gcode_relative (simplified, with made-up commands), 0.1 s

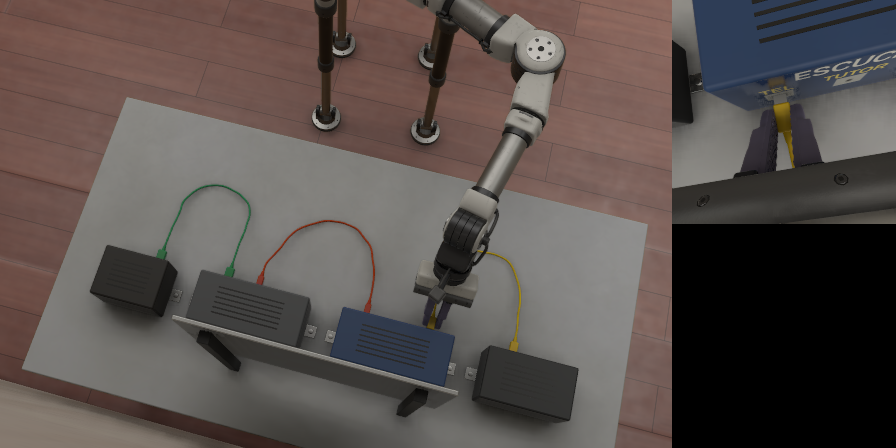R 915 184 48, 59 -10 -80, -12 -99 3, 14. Base. Camera 1203 46 1509, -30 -5 -95, -15 99 -1

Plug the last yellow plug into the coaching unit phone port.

G91 G1 X2.3 Y-0.3 Z0.0 A0.0 B0.0 C0.0 S0.0
